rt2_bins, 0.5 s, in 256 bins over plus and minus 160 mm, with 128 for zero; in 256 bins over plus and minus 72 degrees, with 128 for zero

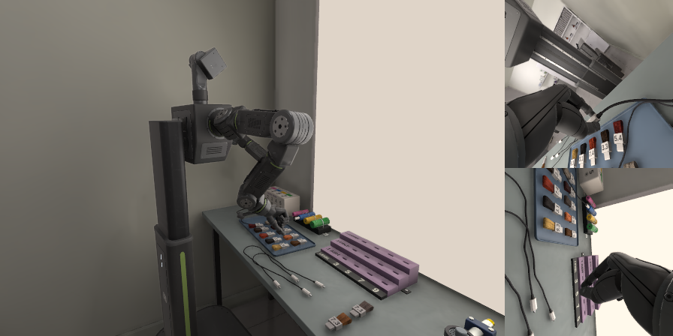R 177 -395 161, 22 -53 -82, 93 37 1, 0, tips 12 33 104, 15 42 105, 6 37 58, -8 34 51, -18 34 46. L 368 34 156, -23 -22 -95, 97 0 -23, 3, tips 14 -28 105, 16 -48 106, 5 -38 53, -8 -36 47, -18 -35 43. Base. Camera -413 -1046 574, 56 80 -19, 82 -58 -2

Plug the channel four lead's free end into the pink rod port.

0 128 128 128 128 128 128 255 128 128 128 128 128 128 128 128 128 128 128 128 128 128 128 168 94 118 129 125 187 255 128 128 128 128 128 128 128 128 128 128 128 128 128 128 128 128 128 128
